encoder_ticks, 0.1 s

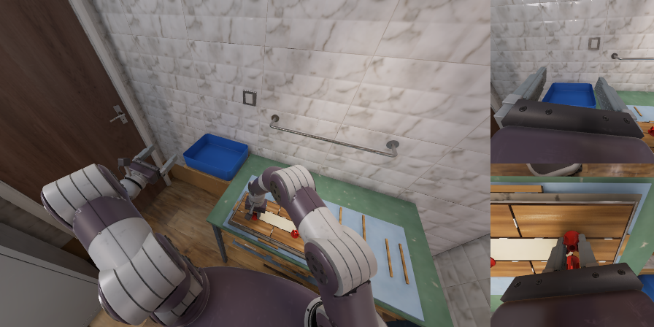R joints -32 41 30 78 0 31 36, 431 46 70, 0 0 -100, 6 100 0, 26. L joints 60 -5 60 90 -70 -82 -160, 443 431 400, 98 -16 7, -14 -97 -21, 94. Torso joints 765. Base. Camera 23 18 824, 70 14 -70, 19 -98 0
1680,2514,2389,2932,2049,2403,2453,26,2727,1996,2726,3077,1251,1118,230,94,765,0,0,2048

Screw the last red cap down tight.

1680,2512,2390,2934,2048,2403,2761,0,2728,1996,2726,3077,1251,1118,229,94,765,0,0,2048
